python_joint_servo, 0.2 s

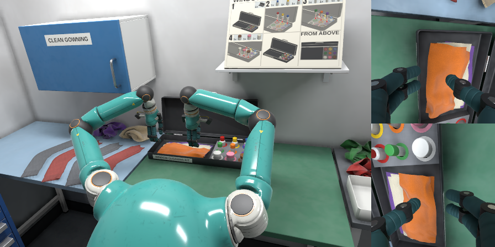R joints 147 39 -75 85 101 -98 -101, 527 40 134, 23 1 -97, -97 1 -23, 35, tips 0 -27 146, 12 26 147, -12 26 147. L joints 134 81 -65 106 -80 100 57, 537 229 135, 26 -1 -96, 96 -1 26, 35, tips 0 27 146, 12 -25 147, -12 -25 147. Torso joints 267. Base. Camera -465 -302 698, 85 33 -42, 33 -94 -8
right.servo_j([2.565, 0.687, -1.306, 1.486, 1.755, -1.704, -1.756])
right.gripper.move(0.035)
right.move_thumb(0.000, -0.027, 0.146)
right.move_index(0.012, 0.026, 0.147)
right.move_middle(-0.012, 0.026, 0.147)
left.servo_j([2.330, 1.411, -1.137, 1.851, -1.390, 1.747, 0.992])
left.gripper.move(0.035)
left.move_thumb(0.000, 0.027, 0.146)
left.move_index(0.012, -0.025, 0.147)
left.move_middle(-0.012, -0.025, 0.147)
torso.move(0.267)
base.move(0.000, 0.000, 0.000)

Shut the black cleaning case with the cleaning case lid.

right.servo_j([2.575, 0.749, -1.310, 1.561, 1.792, -1.706, -1.738])
right.gripper.move(0.037)
left.servo_j([2.375, 1.384, -1.121, 1.839, -1.423, 1.757, 1.010])
left.gripper.move(0.033)
left.move_thumb(0.000, 0.026, 0.146)
left.move_index(0.012, -0.024, 0.147)
